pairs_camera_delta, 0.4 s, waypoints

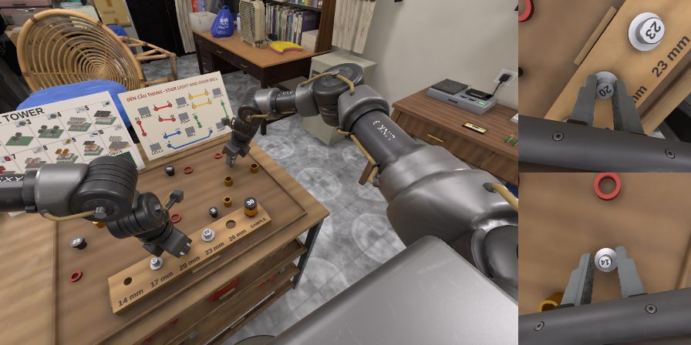R -109 -50 823, -35 49 80, 53 -60 60, 26. L -205 197 562, 11 57 82, 85 38 -38, 19. Base. Camera 593, 0 -71 -71

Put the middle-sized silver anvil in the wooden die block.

R: position x=+0 y=+0 z=+0 grip=-26 | L: position x=+0 y=+0 z=+0 rotation rx=-0.1 ry=+0.0 rz=+0.0 grip=+11 | base forward=+0 left=+0 turn_left=+0.0
